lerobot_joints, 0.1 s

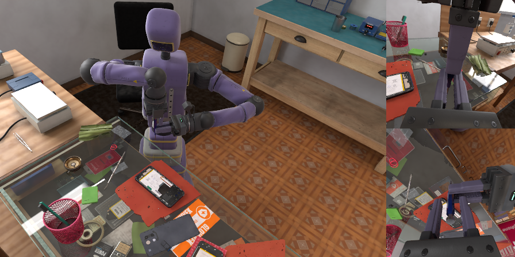R joints 131 22 -93 93 121 -99 57, 340 -31 134, 1 -1 -100, -26 97 -1, 26. L joints 80 58 -81 131 142 -3 118, 338 -22 103, 26 -97 0, -97 -26 0, 10. Torso joints 283. Camera 1036 -11 788, -71 11 -69, 7 99 9
{"right_j1.pos": 130.6, "right_j2.pos": 22.4, "right_j3.pos": -92.6, "right_j4.pos": 92.9, "right_j5.pos": 120.6, "right_j6.pos": -98.6, "right_j7.pos": 56.8, "right_grip.pos": 39, "left_j1.pos": 80.4, "left_j2.pos": 58.2, "left_j3.pos": -81.3, "left_j4.pos": 131.1, "left_j5.pos": 141.5, "left_j6.pos": -3.2, "left_j7.pos": 117.9, "left_grip.pos": 14, "t1.pos": 283.0}

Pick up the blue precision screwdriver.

{"right_j1.pos": 129.8, "right_j2.pos": 22.9, "right_j3.pos": -92.9, "right_j4.pos": 94.3, "right_j5.pos": 120.0, "right_j6.pos": -97.6, "right_j7.pos": 57.4, "right_grip.pos": 39, "left_j1.pos": 80.4, "left_j2.pos": 58.2, "left_j3.pos": -81.3, "left_j4.pos": 131.2, "left_j5.pos": 141.5, "left_j6.pos": -3.1, "left_j7.pos": 117.9, "left_grip.pos": 0, "t1.pos": 283.1}
